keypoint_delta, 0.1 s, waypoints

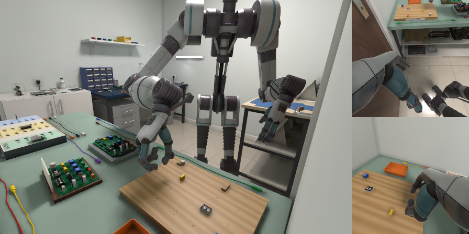R -42 312 465, 25 94 -23, -70 1 -71, 9, tips 24 37 133, 26 79 135, 9 54 93. L 448 326 838, -22 88 42, 33 -34 88, 119, tips 21 14 152, 30 -130 154, 6 -130 154. Base. Camera 376, 1 31 95, 100 -2 0

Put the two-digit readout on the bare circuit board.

R551500458496501497503500503t500500500i500500500m500500500 L498499501503503499503501498t500500500i500500500m500500500 B500500500
